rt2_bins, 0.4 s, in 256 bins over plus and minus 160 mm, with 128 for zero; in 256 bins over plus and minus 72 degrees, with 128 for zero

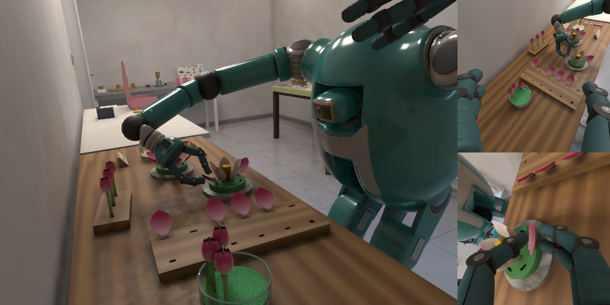R 474 -138 852, -61 58 -53, 76 24 -61, 12, tips 0 -15 145, 12 14 147, -12 14 146. L 392 315 1175, 51 -70 -50, -84 -52 -13, 126, tips 0 75 145, 12 -74 147, -12 -74 147. Base. Camera 716 597 1159, -38 -87 -31, -91 42 -6

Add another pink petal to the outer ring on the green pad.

0 139 117 148 127 129 127 226 128 128 128 128 128 128 128 128 128 128 128 128 128 128 128 0 128 128 128 128 128 128 128 128 128 128 128 128
